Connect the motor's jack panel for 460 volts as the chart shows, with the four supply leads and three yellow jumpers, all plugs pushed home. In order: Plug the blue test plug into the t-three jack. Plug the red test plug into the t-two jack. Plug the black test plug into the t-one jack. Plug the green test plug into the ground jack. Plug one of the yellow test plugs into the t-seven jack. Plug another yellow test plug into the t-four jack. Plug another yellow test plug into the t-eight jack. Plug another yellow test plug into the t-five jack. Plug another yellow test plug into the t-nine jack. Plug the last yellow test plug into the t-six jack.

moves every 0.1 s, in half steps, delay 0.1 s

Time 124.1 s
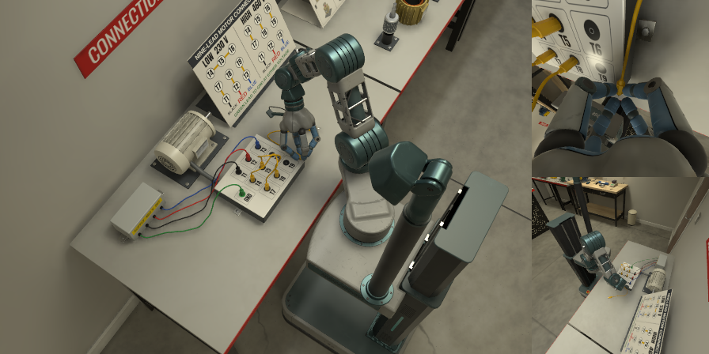C562 R513867461514582444596503528015t500480656i518500656m500515654r485500654e534758467

Ri492500496m500497498r503500498
Rt500504498i494500497m500499499r501500499
R498502500500498498500t500503499i496500499m500501501r498500501
R496502502494494490500t500502499i498500499m500504502r496500502
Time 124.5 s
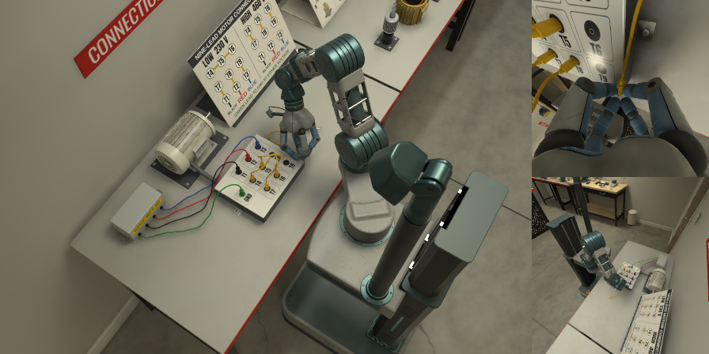C562 R513867461514582444596503528014t500481656i517500655m500513653r487500653e534758467

R494502504486488480500t500501500i499500500m500505502r495500502
R492502504484486474500t500501500i501500500m500505502r495500502
R492502504484486472500t500499500
R494502504484486472500m500503502r497500502
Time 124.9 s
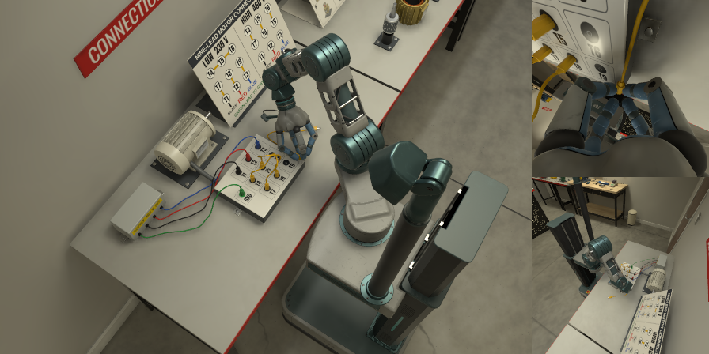C562 R512867462530573439593492536019t500480657i518500656m500518655r482500655e526762471

R494504504484486474500i501500501e448548528
R496506500490490484500i502500501m500502501r498500501
R498508498
R498508498
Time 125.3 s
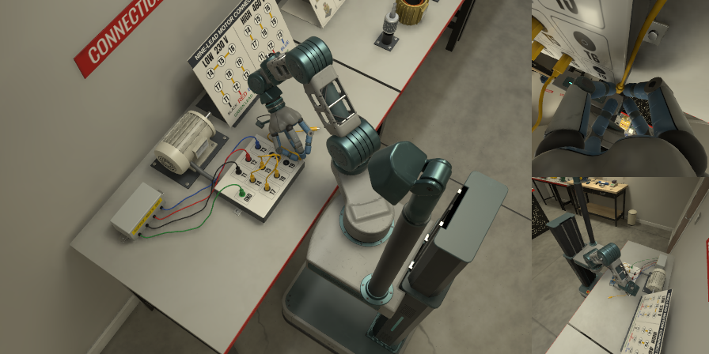C562 R512867462545562435588483545023t500478657i519500656m500520657r480500657e516771476

Rm500501500r499500500
R500504500
Rt500500501
hold
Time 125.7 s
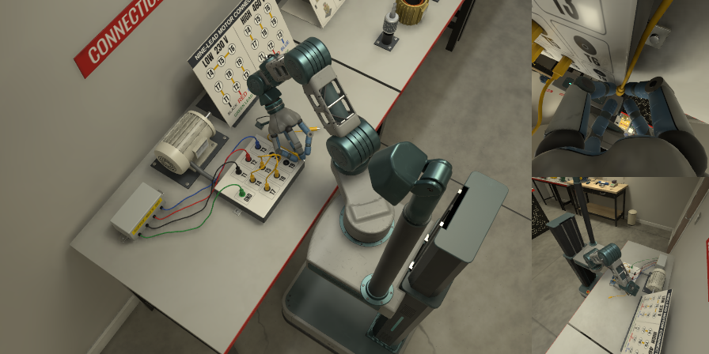C562 R511868462545562435588483545024t500479656i521500657m500521657r479500657e515771476

hold
R502498502t500503498i491501496m500494497r506500497
R502492506500500500500t500510495i482501491m500484492r516500492
R498482518502490506500t500515492i475501486m500477488r523500488
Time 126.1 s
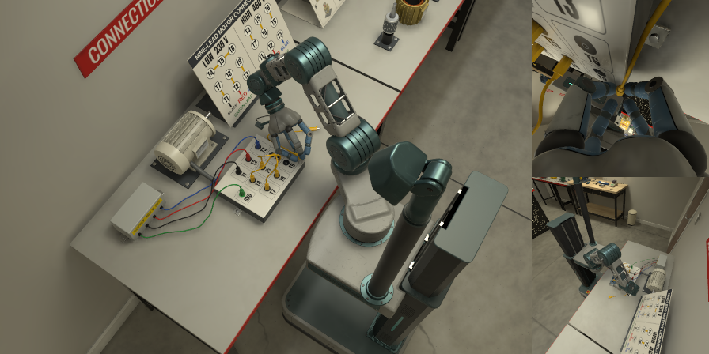C562 R511868462545562435588483545021t500479657i519500656m500519656r481500655e515771476

R494474528504478516500t500509496i486501493m500490495r510500495
R494478528508474530500t500506497i491501495m500499500r501500500
R496486522510476540500t500508497i488501494m500497499r503500499
R500492512512480548500t500511496i485501492m500494497r506500497
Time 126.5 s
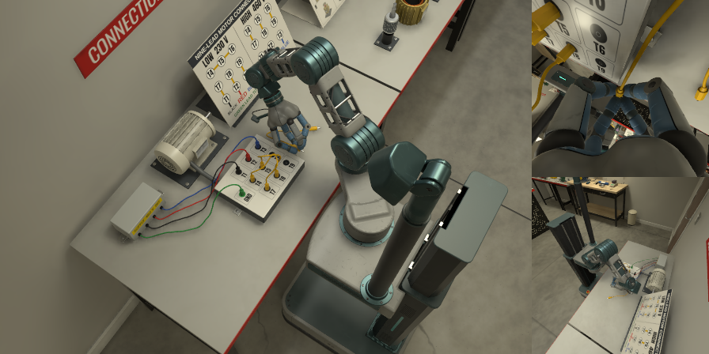C562 R510864467543572445582495557012t500480656i518500656m500511652r489500652e520767473

R498492504514486550500t500512494i481501490m500491494r509500494
R496488500516490552500t500514493i479501488m500488493r512500493
R494486496516492552500t500516492i476501486m500486491r514500491
R494486490516494552500t500516491i475501484m500486490r515500490
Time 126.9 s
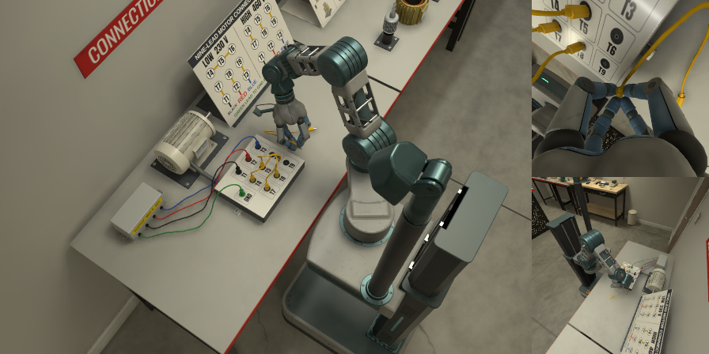C562 R509862469518589457573517566010t500481656i517500655m500510652r490500651e536758464

R494488486516496552500i475501485r514500491
R494490484516498552500i476501485m500486491
R494494480516500552500e586486456
R492500476516500552500e582492464
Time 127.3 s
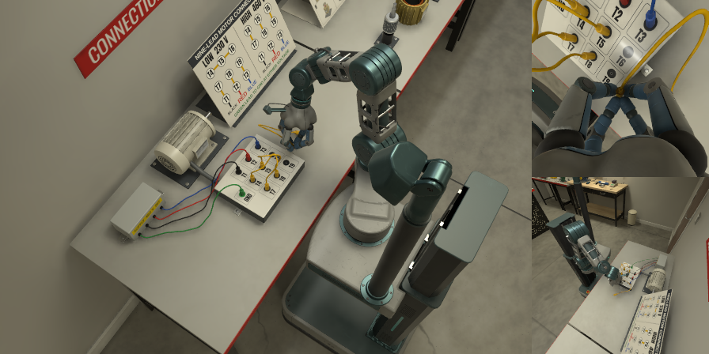C562 R506860466484594469561534572009t500481656i517500655m500509651r491500651e554752452

R494504474516500554500e572498472
R494510472516500554500e560502482
R494512470516502550500e548510492
R496514472514502542500e532518502
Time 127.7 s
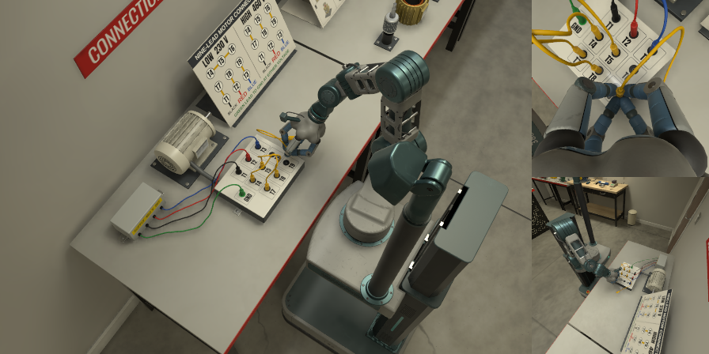C562 R504861461450585481546544577009t500481656i517500655m500509651r491500651e569751446

R498514478510502534500i476501485e516520512
R498510488504502520500i476501485e506516512
Ri476501485
Rt500514493i479501487m500489493r511500493
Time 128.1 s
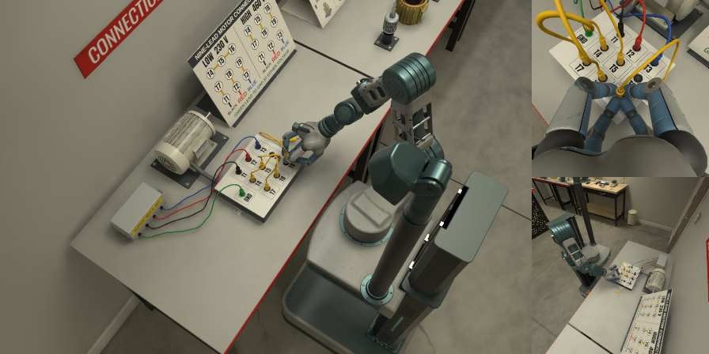C562 R503863457434574487537547580009t500481656i517500655m500509651r491500651e573754447

Rt500510495i484502491m500494496r506500496
Ri484502491
R502500500i483502491
Ri483502491m500493496
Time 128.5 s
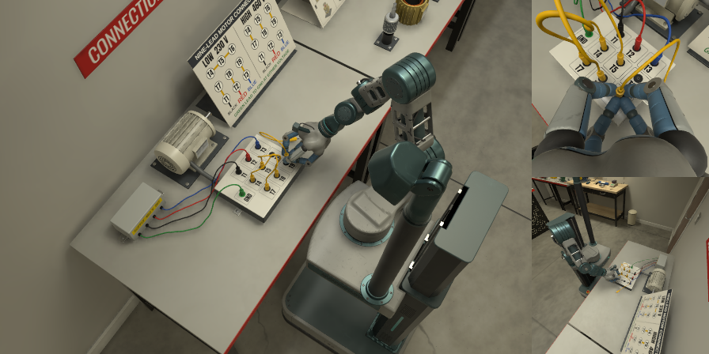C562 R503863457434574487537548580011t500480656i517500655m500510652r490500651e573755447

Ri483502491
Ri483502491
Ri483502491
Ri483502491
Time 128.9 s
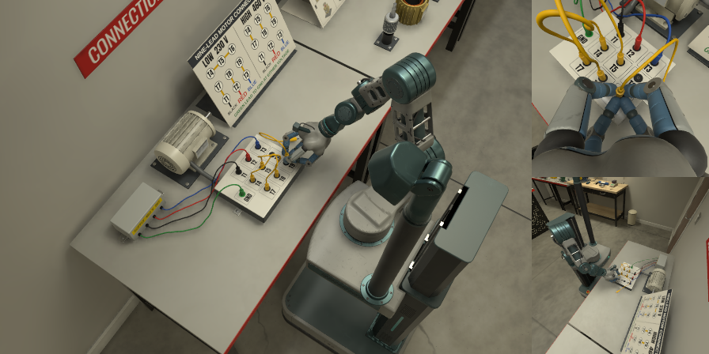C562 R503863457434574487537548579011t500480656i517500655m500510652r490500651e574755447

Ri483502491
R498502500502498502500i483502491
R496508502510490506500i483502491
R496512504512486508500i483502491e498518514
R498512502508490506500t500511495i482502490r508500496e500518510
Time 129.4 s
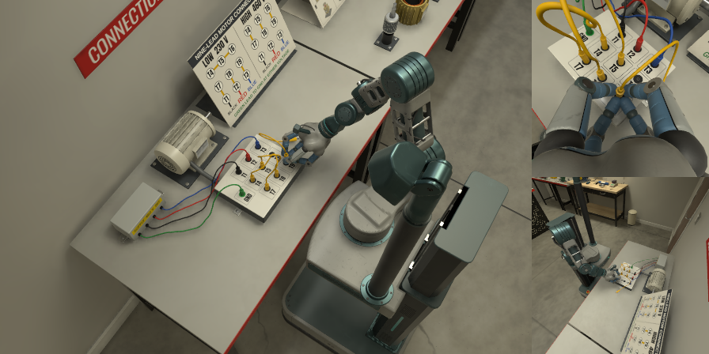C562 R502865457433573487532545583011t500480656i517500655m500510652r490500651e573755448

R502510500t500513494i480502488m500490494r510500494e500512506
R500510500t500511495i483502491m500493496r507500496e500506502
R500510500i483502491e500508502
R500508500i483502491e498508504
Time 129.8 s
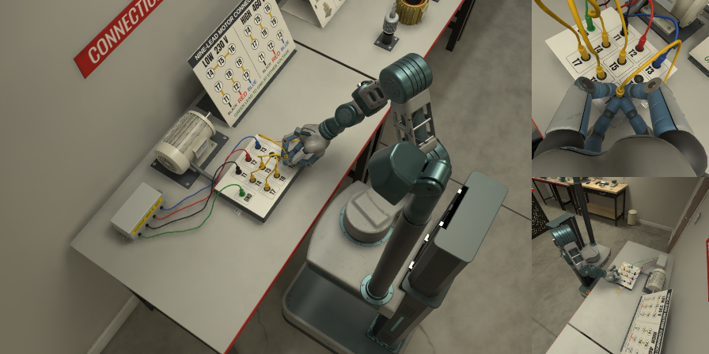C562 R502867457432572486529544585011t500480656i517500655m500510651r490500651e573758450

R500508500i483502491e498506504
Ri483502491e500504502
Rt500512494i481502489m500491495r509500495
Rt500514493i478502487m500488493r512500493
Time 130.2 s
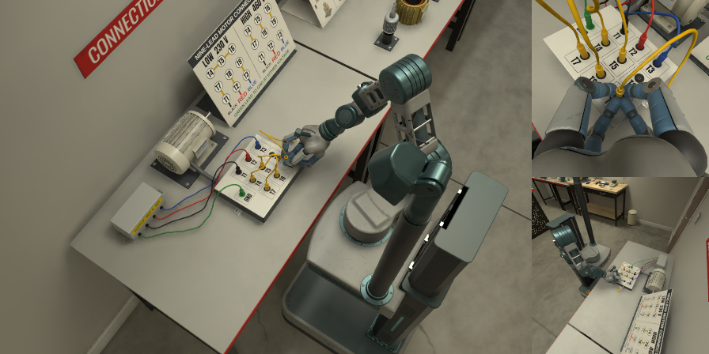C562 R502868457432572486529544585011t500480656i517500655m500510652r490500651e573759450

Rt500516492i476502485m500486491r514500491
Ri475502485m500486491
Ri476502485r514500491
Ri476502485
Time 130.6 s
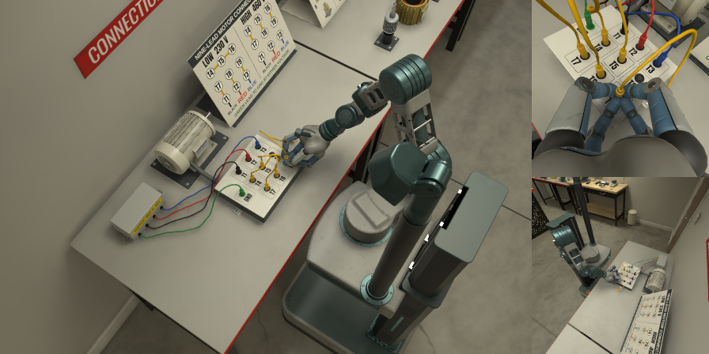C562 R502868457432572486529544585010t500481656i517500655m500509651r491500651e573759450

R500506500i476502485
R500508500i476502485
R500508500i476502485
R500508500i476502485
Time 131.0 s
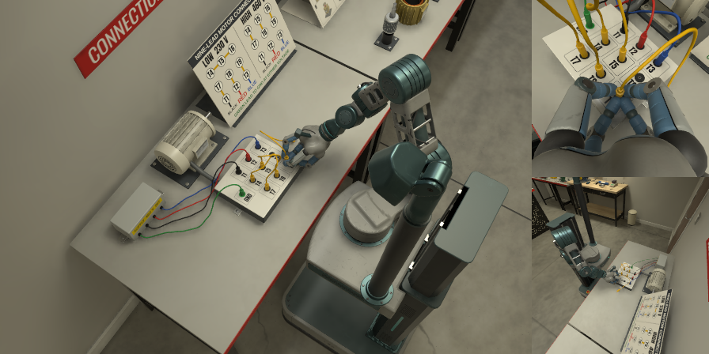C562 R502869458432572486529544585010t500481656i517500655m500509651r491500651e572760451

Ri476502485
Ri476502485
Ri476502485
Ri476502485
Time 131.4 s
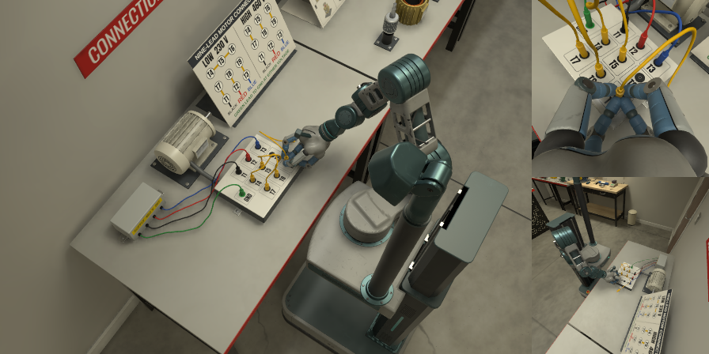C562 R502869457431571486529544585010t500481656i517500655m500509651r491500651e572760451

Rt500520489i470502480m500481487r519500487
R500502500t500522487i468502477m500478484r521500484
Rt500515493i478501487m500486491r514500491
R500502500500500500500t500503498i495500497m500497498r503500498
R502498498498502498500t500498500i502500500m500502500r498500500
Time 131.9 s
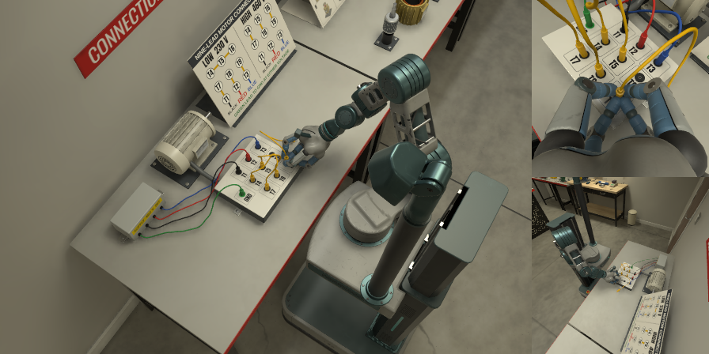C562 R502869458432572486529544585010t500481656i517500655m500509651r491500651e572760451

R502488496492510488500e516496454
R500480496490514482500e522488438
R500482496494510488500
R498494502
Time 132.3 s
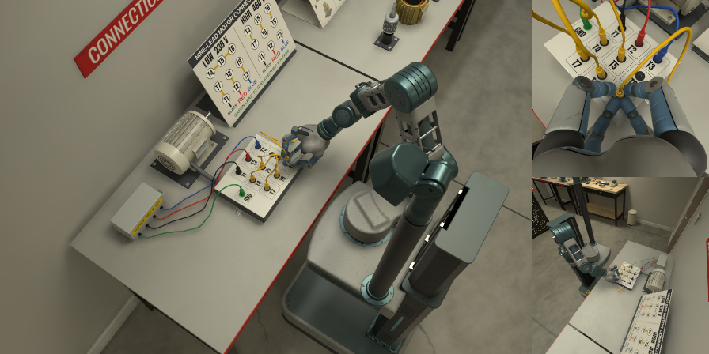C562 R503866457437576487538545581015t500478656i520500656m500512652r488500651e574759444

Rt500501500i498500499
Rt500497502i504500502m500506506r493500506
R500500498
Rt500497501m500504505r495500505
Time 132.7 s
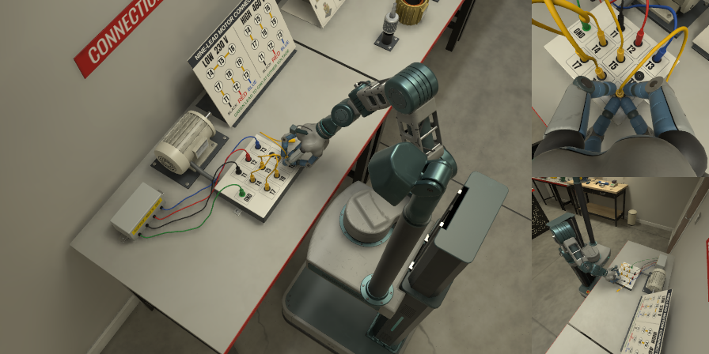C562 R503866457437577487539545580018t500477657i521500656m500515654r485500654e575758443

Rm500498502r501500502
Rr504500500
Rt500508497i489500496m500490495r509500496
Rt500501500i499500500m500499500r501500500
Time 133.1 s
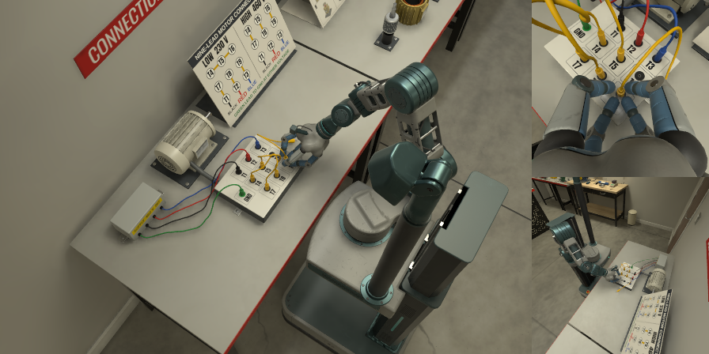C562 R503866457437577487539545580021t500475657i523500657m500515658r485500657e575758443

Rt500509500i496500500r500500501
Rt500504498i492500496m500492496r507500496
Rt500514492i477500487m500477485r522500486
Rt500520486i465500476m500465474r533500475
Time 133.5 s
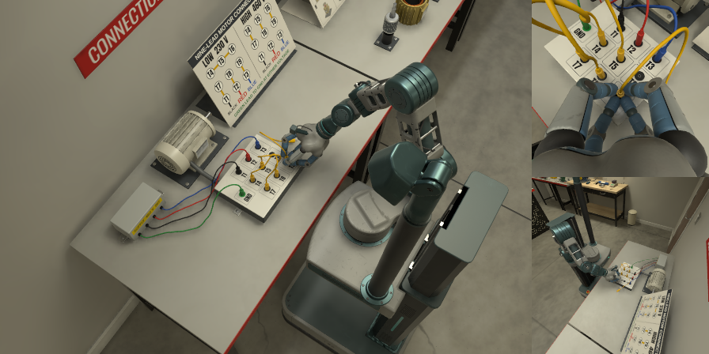C562 R503866457437577487539545580011t500481657i519500656m500511656r489500655e575758443

Rt500518489i470500480m500473480r525500482
R498500498t500514493i475500485m500479486r519500488
R496502498t500516491i472500482m500475483r522500485
R496508498t500518489i469500478m500472479r526500481
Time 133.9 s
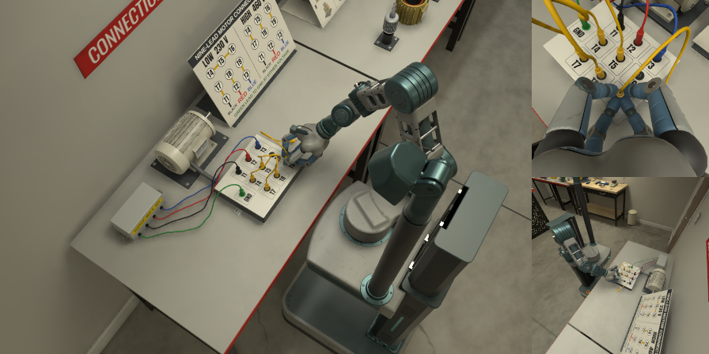C562 R503866457437577487539545580008t500482655i518500656m500509655r491500654e575758443

R496512498t500520488i467500476m501469477r528500479
R496516498m500468475r529500477
R494520498t500519488
R494524498i468500477
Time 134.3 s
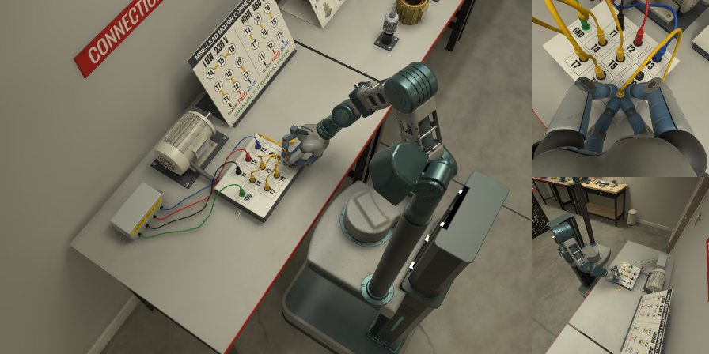C562 R503867457437576487539545580008t500482655i517500655m500509655r491500654e574758443

hold
hold
R494514496
R492510496
R492512496
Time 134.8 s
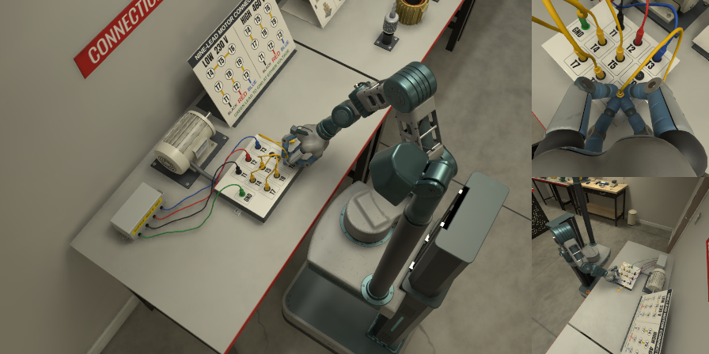C562 R502867457437576487539545580008t500482655i517500655m500509655r491500653e574759444

R492514496
R490518496
R490520496
hold
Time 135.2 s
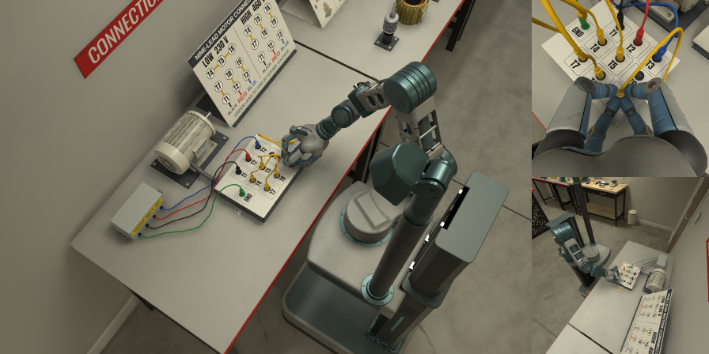C562 R502867457437577488539545580008t500482655i517500655m500509655r491500653e574759444

R492514496
hold
hold
hold
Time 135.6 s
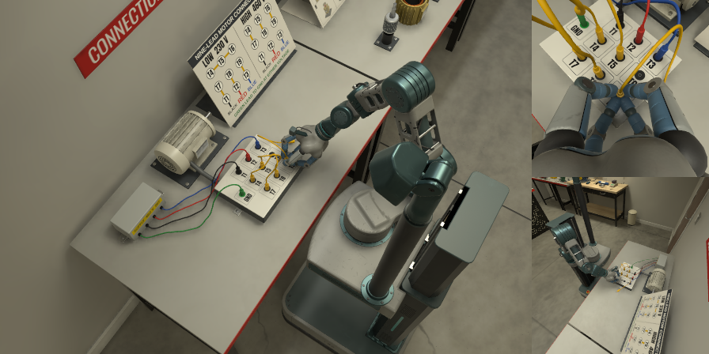C562 R502868457437577488539545580008t500482655i517500655m500509655r491500653e573759444

hold
hold
hold
hold
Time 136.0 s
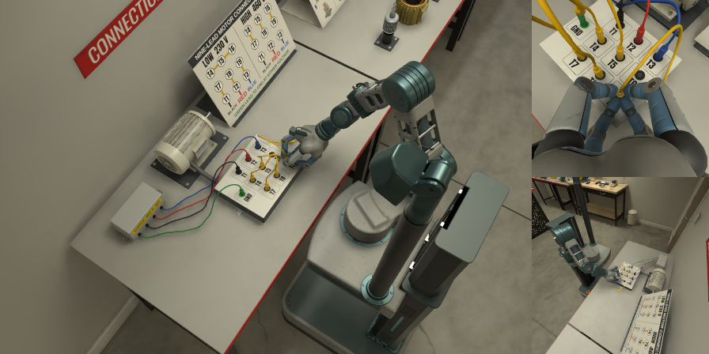C562 R502868457437577488539545580008t500482655i517500655m500509655r491500653e573759444

hold
hold
hold
R492506496
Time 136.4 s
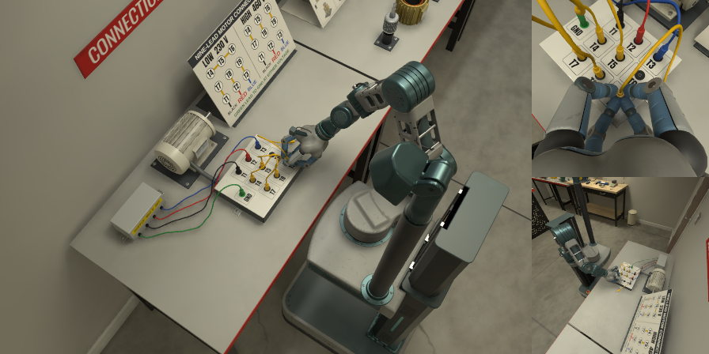C562 R502868457437577488539545580008t500482655i517500655m500509655r491500653e573759444

R492502496t500515492i475500484m500476483r522500485
R492502496t500505498i491500496m500491496r508500496
Rt500499500i501500500m500501500r499500500
Rt500497500i503500500m500503500r497500500
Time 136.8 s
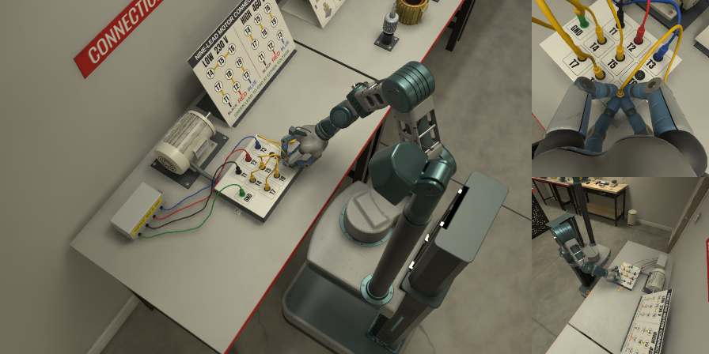C562 R502868457438577487540545580009t500481655i518500656m500510655r491500653e573759444

hold
hold
R496502498t500496500i504500500m500508501r492500501
R500494500t500494502i506500501m500516503r486500503
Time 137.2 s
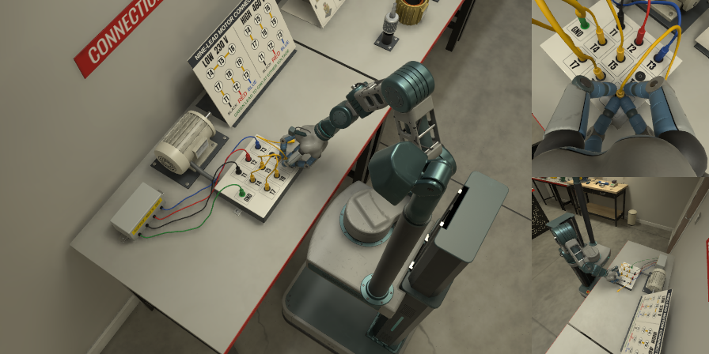C562 R502868457437577487539545580014t500479655i521500656m500511654r488500653e573759444

R506482502t500496502i506500501m500519503r484500504
R514466504t500498502m500519503
R520454504t500499501i502500501m500510502r495500502
R520448504m500500501
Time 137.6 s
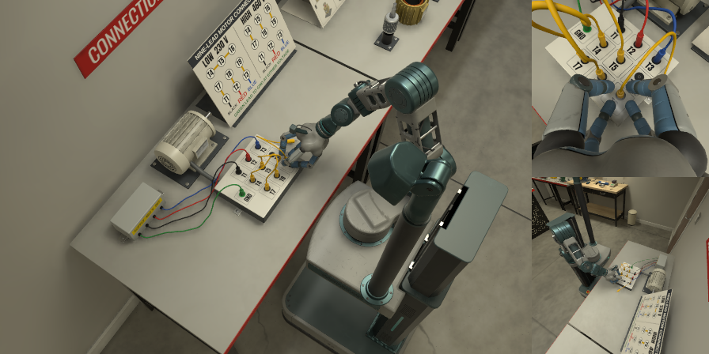C562 R503864457437577487539545580036t500474657i527500657m500529657r474500657e576757442

R520452504m500496500
R512472502m500495500
R504490502
hold
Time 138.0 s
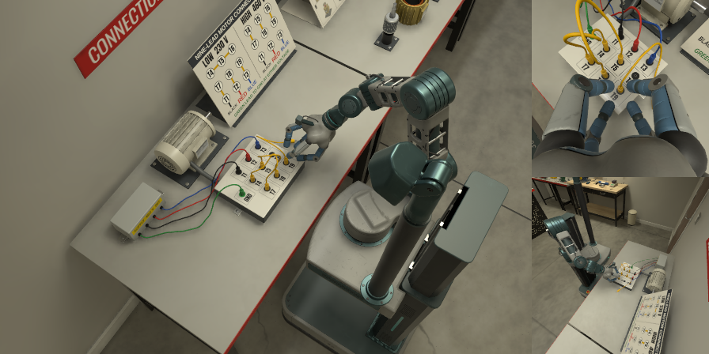C562 R507855458437577487539545580037t500473657i528500657m500529658r472500658e583753435

hold
R512496508504494488500
R522492520510486474500
R516498540512478460500
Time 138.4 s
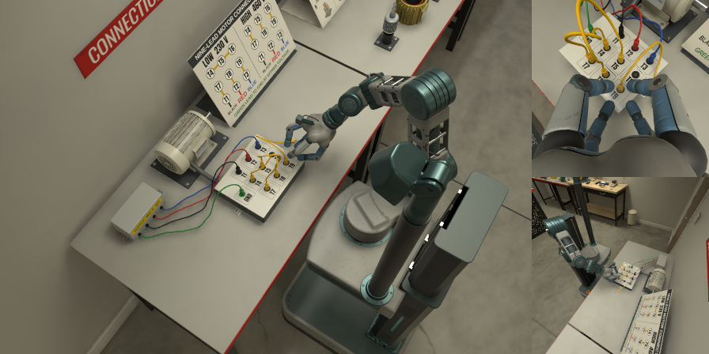C562 R508854458440579487539543581035t500473657i527500657m500527658r472500658e583753434

R504510556512472450500
R488520568510470444500
R478526570506470440500
R470530566504472440500
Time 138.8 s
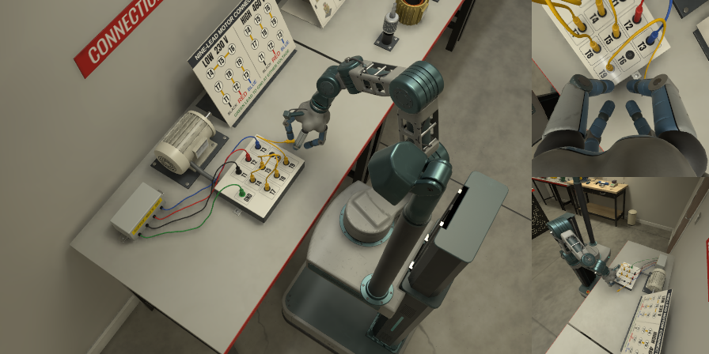C562 R510856469472595485534524591035t500473657i527500657m500527658r472500658e574754442

R468530562502476440500
R468528554500478440500e356560562
R466526546498480444500
R470522532498486456500
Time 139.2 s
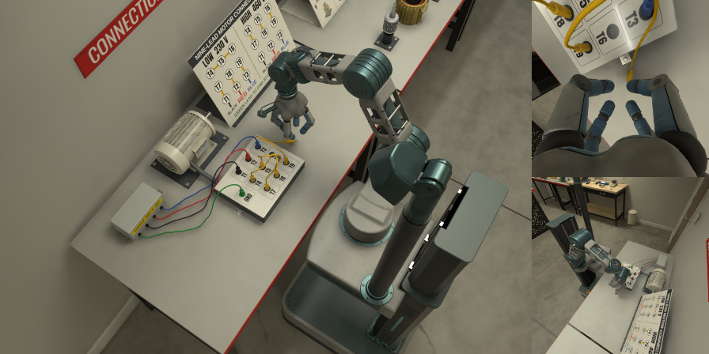C562 R506862483517597484524512596035t500473657i527500657m500527658r472500658e547763458

R474516520498490468500
R486510508500494482500
hold
R502500500
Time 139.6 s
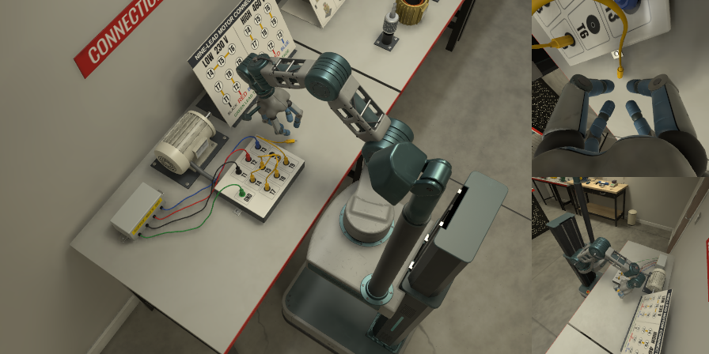C562 R501865488540590483519510598035t500473657i527500657m500527658r472500658e527772463

hold
hold
R506524488498508500500
R514548478498514500500
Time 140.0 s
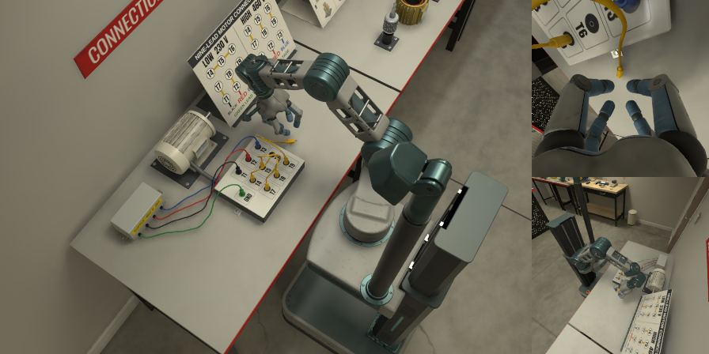C562 R502865488541590484519509598035t500473657i527500657m500527658r472500658e527772463

R516556478498512500500
R510548482m500499500r501500500
R504530488t500504499i494500498m500494498r506500498
R502514496t500505500i495500500m500495500r505500500
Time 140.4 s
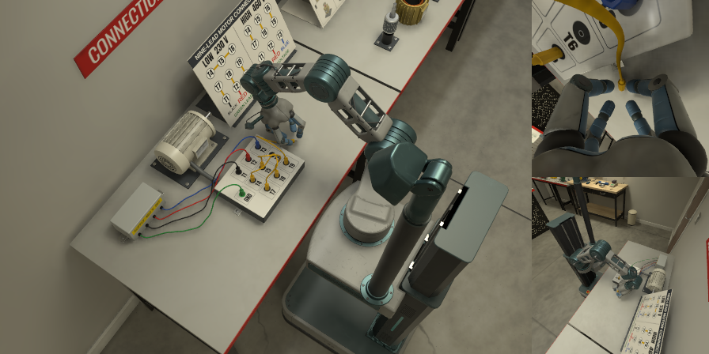C562 R504874484540589480526510596035t500473657i527500657m500527658r472500658e527775465

R500504500
R500504500t500502499i497500499m500496499r504500499
R500504500t500506497i490500496m500489495r511500495
R502506500t500509496i487500494m500486493r514500494
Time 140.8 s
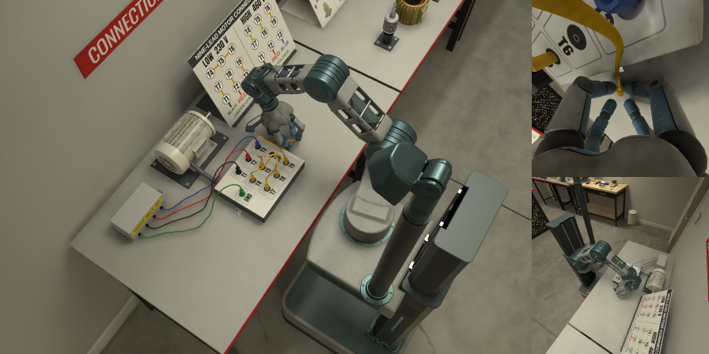C562 R504877483539590480526510596026t500477657i522500657m500522657r478500657e527776465

R500504500t500504499i494500498m500494498r506500498
R500502500i496500499
Ri497500499r498500501
Rt500505498i496500499
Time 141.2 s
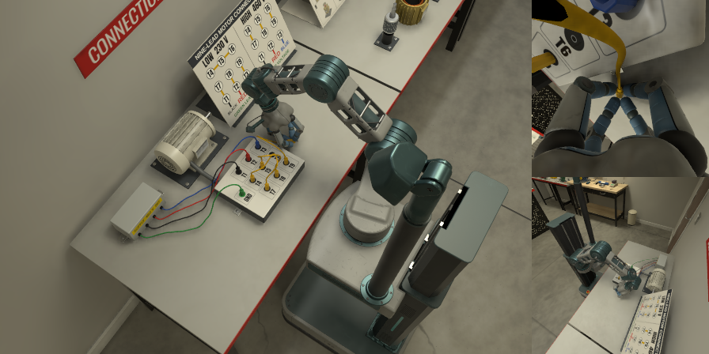C562 R504878483539590480526510596015t500479657i519500655m500513653r487500653e527776465

Rt500506497i495500498m500498499r502500499
Rt500507497i493500497m500496498r504500498
R500498500500500502500t500510496i489499495m500492496r508500496
R504484504494500514500t500515492i480499489m500485491r515500491
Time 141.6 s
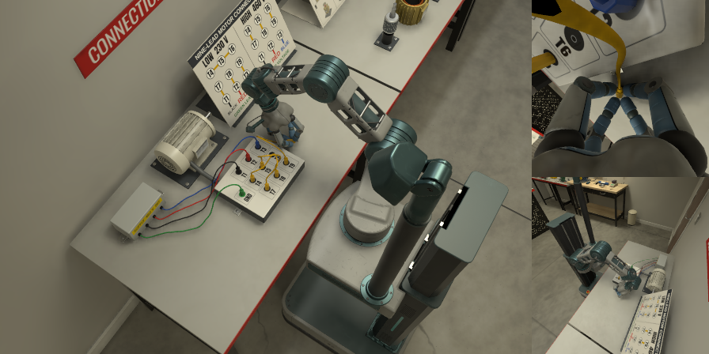C562 R504878483539590480526510596014t500479656i518500655m500512653r487500653e527776465

R506466506488500530500t500511495i486499493m500492495r508500495
R508454496484502544500t500508496i489499495m500496498r504500498
R502450484480502552500t500510495i487499493m500494496r506500496
R496448478480500556500t500512494i484499491m500490494r509500494
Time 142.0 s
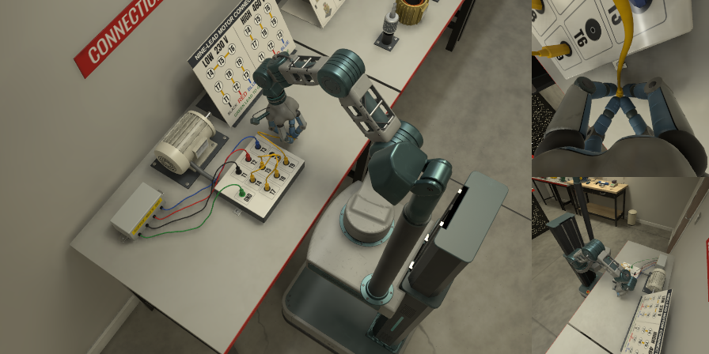C562 R505874483526593475524519595010t500480656i518500655m500510652r490500652e539771466

R490448478480500558500t500514493i481499489m500488492r512500492
R482454478480502560500t500516492i479499488m500485491r514500491e572492508
R474462478480502560500t500517491i478499487m500485490r515500490e558504514
R468480466480502558500i478499487e542514516
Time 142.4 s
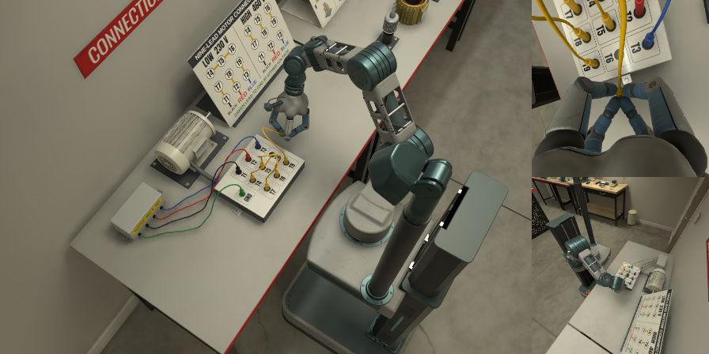C562 R501862478483591462510540591010t500480656i517500655m500509652r490500651e556765465

R460496454482502556500t500516491i478499487e528522514
R462512450486502546500
R470518456490502534500
R482512472494500520500i478499487
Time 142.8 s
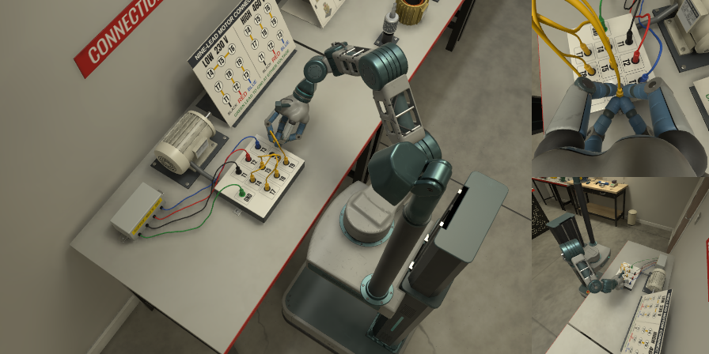C562 R493860469451574453494550586009t500481656i517500655m500509652r490500651e562768467

R494504490498500508500i478499487
Rt500514493i481499489m500488492r512500493
Rt500510495i486498493m500493496r507500496
Ri486498493
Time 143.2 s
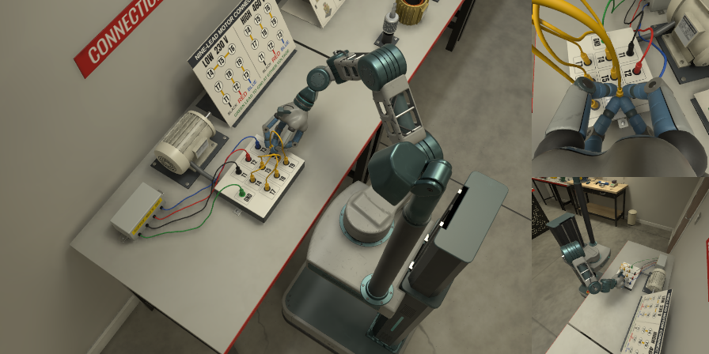C562 R490862466445568452489552585009t500481656i517500655m500509652r490500651e562770468

R500506500502498502500i486498493
R500510500502496504500i486498493
R500512500i486498493
R500512500t500506498i493498497m500499500r501500500
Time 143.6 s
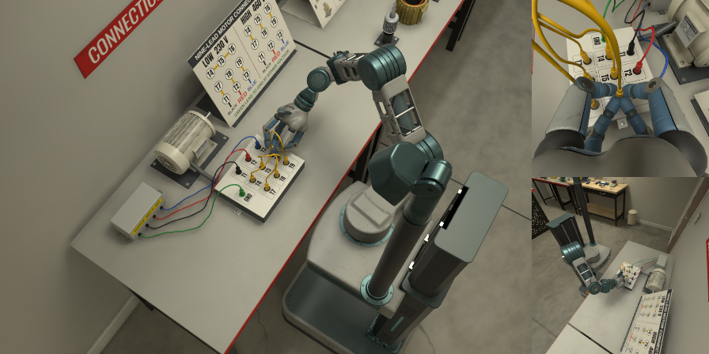C562 R490863466445568452488551585010t500480656i518500655m500509652r490500652e562771469

R500510500i493498497
R500510500i493498496m500499499
R500510500502500500500t500507497i492498497
R500508500i492498496
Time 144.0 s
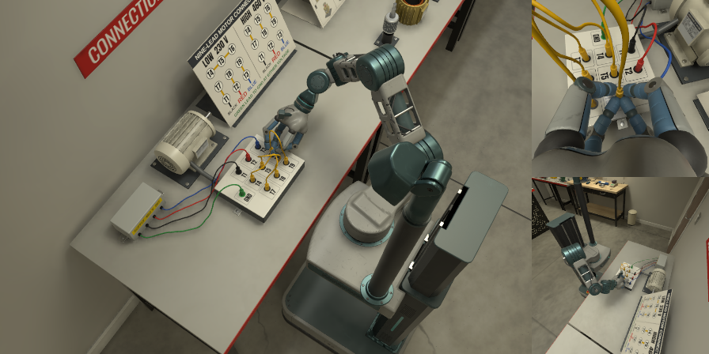C562 R490865466445568451487551585012t500480656i518500656m500511653r489500653e561772470

R500506500i492498497
Rt500509496i487500494m500494497r506500497
Rt500511495i484500492m500491495r509500495
R500502500t500513494i481500490m500488494r511500494
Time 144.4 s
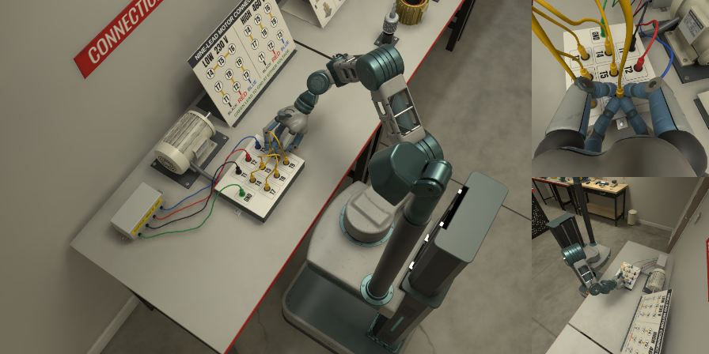C562 R490866466445568452487550586012t500480656i519500656m500511653r489500653e561773470

R500502500500500498500t500518490i475500485m500483489r517500489
R500506500502500496500t500523486i468500478m500476482r524500482
R500510500506500492500t500523486i467500477m500476482r525500482
R498512498510500488500m500476482r524500482
